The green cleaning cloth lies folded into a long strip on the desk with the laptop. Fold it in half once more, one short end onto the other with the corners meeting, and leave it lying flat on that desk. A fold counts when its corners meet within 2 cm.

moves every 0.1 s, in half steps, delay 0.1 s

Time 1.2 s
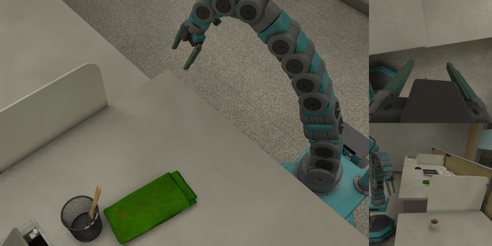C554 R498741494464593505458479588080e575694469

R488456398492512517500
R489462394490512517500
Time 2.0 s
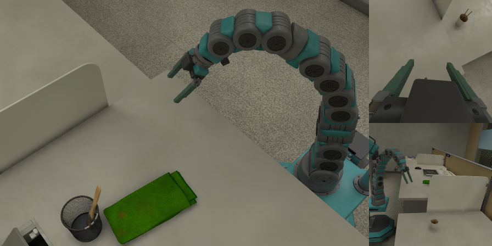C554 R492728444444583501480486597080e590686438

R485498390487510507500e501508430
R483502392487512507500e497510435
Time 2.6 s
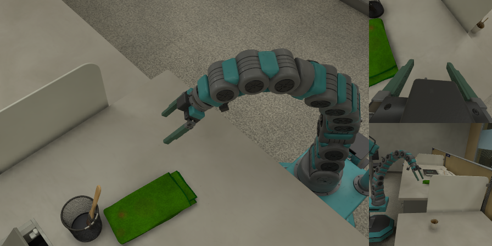C554 R488729411439579499493496600080e589689419

R483510394492512503500
R485514394492512501500
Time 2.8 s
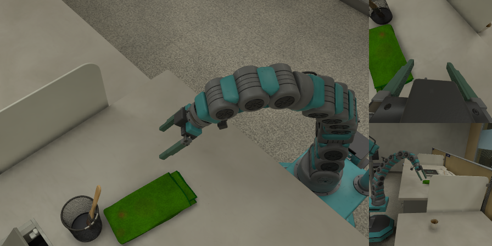C554 R485731396438579500500499600080e585693409

R484516398494512501500
R484520402496514500500
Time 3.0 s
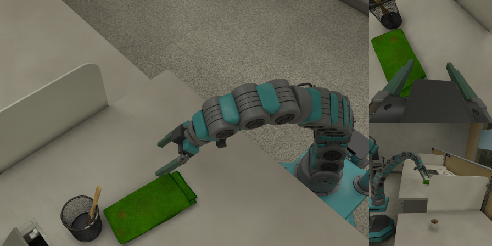C554 R484732387438579501503501600080e583695406

R487514414498512500500
R489516435498510498500e445536472
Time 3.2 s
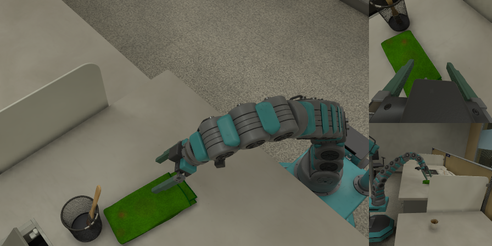C554 R483735376439579504509502600080e578699401

R491512447498508498500e445534472
R493508455500506498500e437544471
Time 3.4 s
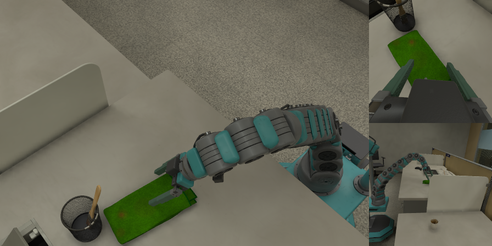C554 R482736367439579506513502599080e569705395

R495506471502506496500e437550469
R496504481502506496500e458536462
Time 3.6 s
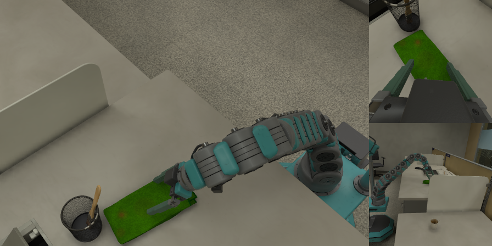C554 R481737364440580508515501599080e565708394

R497506486502506496500e484518458
R501504492
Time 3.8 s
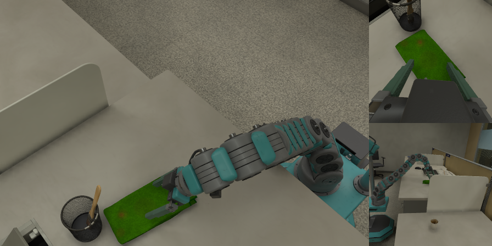C554 R480738362441580510517500599080e560712390

hold
hold
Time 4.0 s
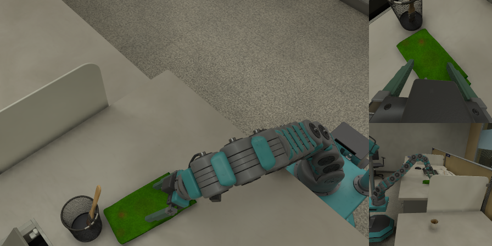C554 R481738361442581511518500598080e560713387

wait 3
R502498502
hold
hold
R499510506498500498500e510488505
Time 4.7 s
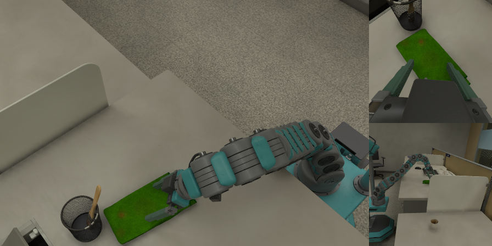C554 R481738361442581511518500598080e560713387

R499520510498500496500e517478510
R497526510499498494500e515480508
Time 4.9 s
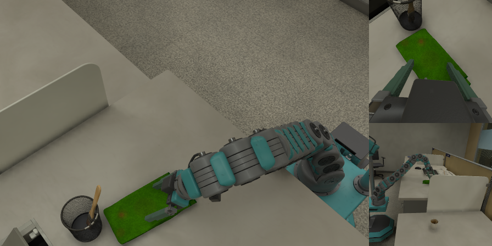C554 R480739362443581511518500598080e561711387

R497530510499498492500
R497526508499498494500
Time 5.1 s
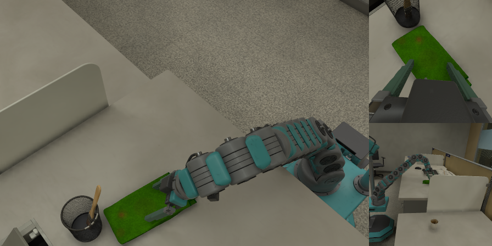C554 R480742363445583510517500598080e563709388

R499516508498498496500
R509506507498492498500
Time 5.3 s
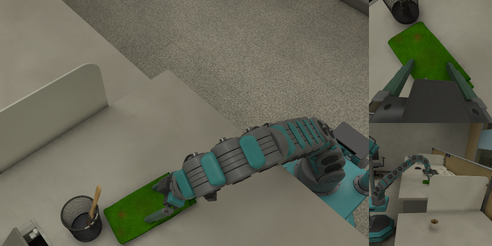C554 R479746364447584510517499599080e563709389

R521502510498484496500
R537500514499476494500
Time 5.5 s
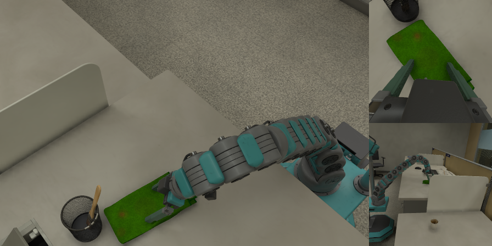C554 R480746364448585508514500599080e564707390

R547502517501470494500
R550500519501468492500
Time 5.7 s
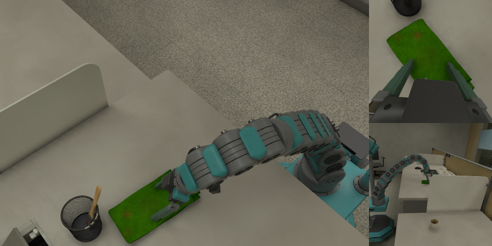C554 R484746365449586503506500600080e570702393

R549502517501466492500
R549500517501466492500
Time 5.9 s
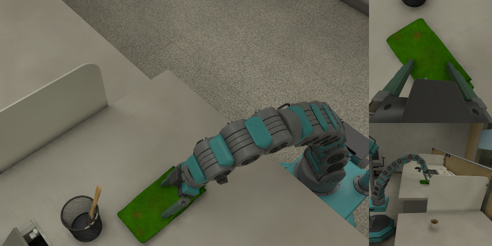C554 R489746367451587497493500600080e576698398

R549500517501466492500
R547502517501466492500
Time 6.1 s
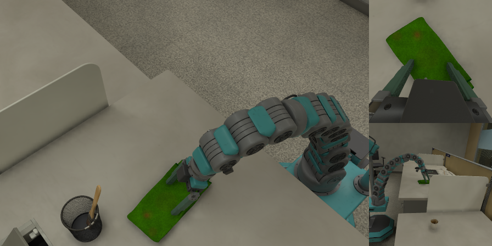C554 R496746370454588490477500597080e582694405

R547502517503466492500
R545502517503466492500
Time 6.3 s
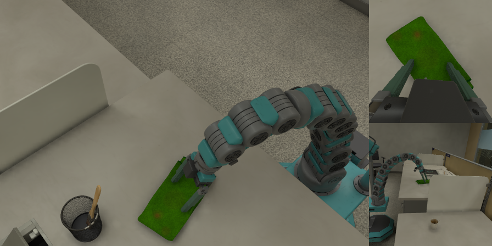C554 R499746371457589485468500595080e584693407

R545502517505466492500
R544500519505466492500
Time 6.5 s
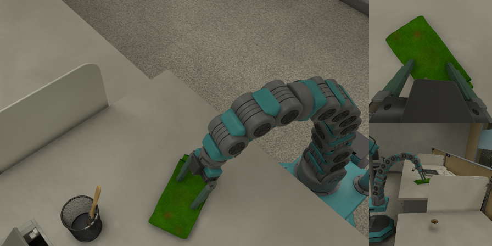C554 R504747372461590481456500590080e586691411

R541502516505466492500
R539502516505468492500
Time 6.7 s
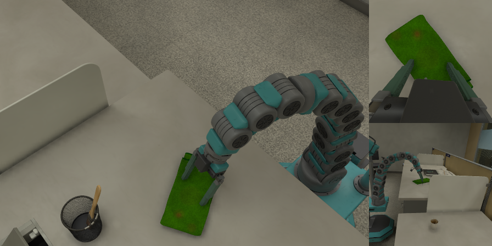C554 R509747374466591478444499583080e587690415

R539502516505468492500
R539502514507466493500
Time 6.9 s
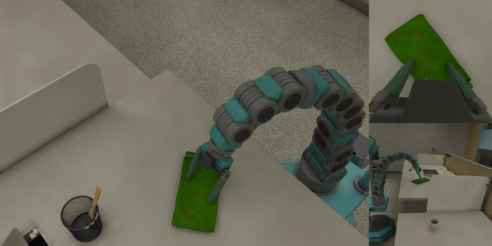C554 R513747376471593475434500575080e588689419

R535500516507466495500
R533500513507466495500
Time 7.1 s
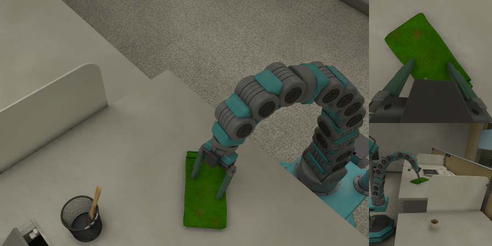C554 R518747377477594474425500566080e588688421

R533502513507466495500
R531502513507466495500
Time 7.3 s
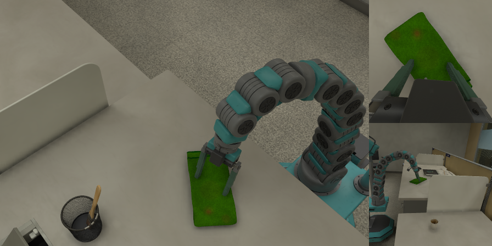C554 R521747379481595473417500556080e588688423

R529500513508468497500
R525502511508470497500
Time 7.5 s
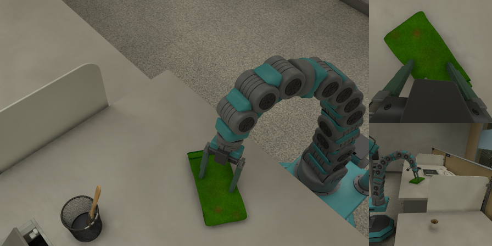C554 R526747380487596473409500542080e588688425

R521502510506472497500
R513502507504476496500
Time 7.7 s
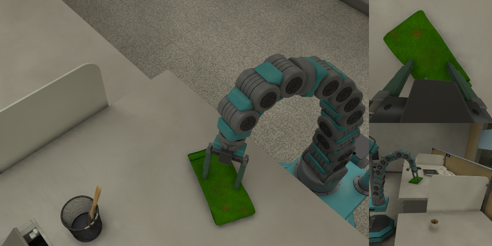C554 R528747381490596475406499534080e588688425

R510498505504482498500
R508482497504498500500
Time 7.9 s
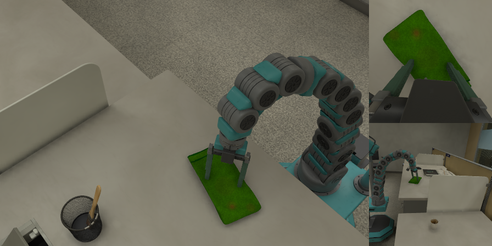C554 R529747381493597475403500525080e587688426

R507464487504512502492
R508462479503524506500
